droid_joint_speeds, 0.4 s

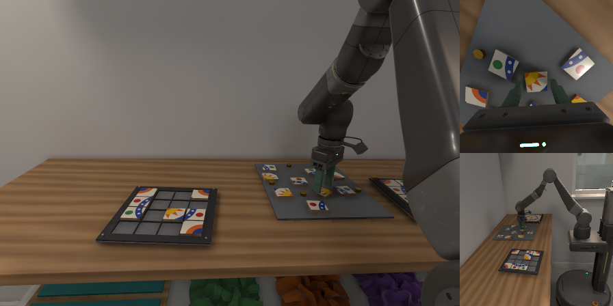R joints 0 46 80 0 55 -39, 600 -61 38, 0 0 -100, -64 77 0, 57. Torso joints 456. Base. Camera -71 276 387, 94 -7 -34, -6 -100 3

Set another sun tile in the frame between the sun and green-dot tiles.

[0.00, 0.05, 0.01, 0.00, -0.06, 0.00, 0.66, 0.000, 0.000, 0.000, 0.000]
